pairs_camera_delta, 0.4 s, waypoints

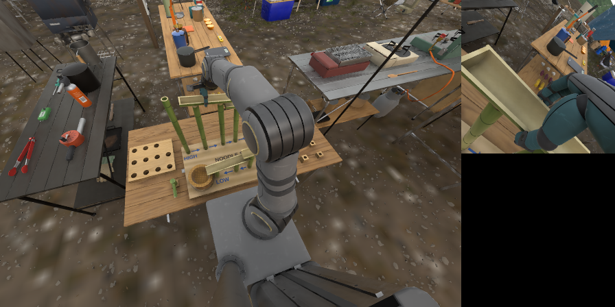R -111 -227 649, -12 55 83, -29 -82 50, 44, tips 13 10 104, 17 67 105, 3 67 105. Base. Head -17 59. Camera 817, 0 -52 -86

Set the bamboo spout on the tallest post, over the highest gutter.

position x=+0 y=+0 z=+0 grip=+15 thumb thumb_x=+0 thumb_y=-7 thumb_z=+0 index index_x=+1 index_y=+9 index_z=+0 middle middle_x=+0 middle_y=+9 middle_z=+0 | base forward=+0 left=+0 turn_left=+0.0 | head pan=+0.1 tilt=+0.0
